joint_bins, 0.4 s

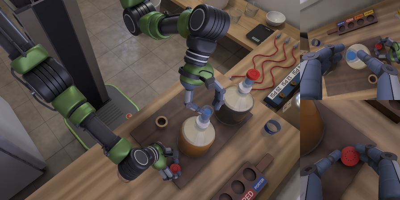R joints -7 33 37 50 -71 23, 698 -32 31, 54 32 -78, 63 -76 13, 31, tips 0 -26 145, 12 18 145, -12 25 146. L joints -7 25 101 34 -104 74, 674 97 310, 59 0 -81, -37 -89 -27, 26, tips 0 22 145, 12 -19 145, -12 -23 146. Torso joints 722. Base. Camera 780 -231 853, -38 35 -86, 69 72 -1

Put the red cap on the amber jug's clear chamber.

128 128 128 128 128 128 32 128 128 128 128 128 128 128 128 128 128 129 129 128 127 129 59 128 128 128 128 127 128 128 128 128 128 128 128 128
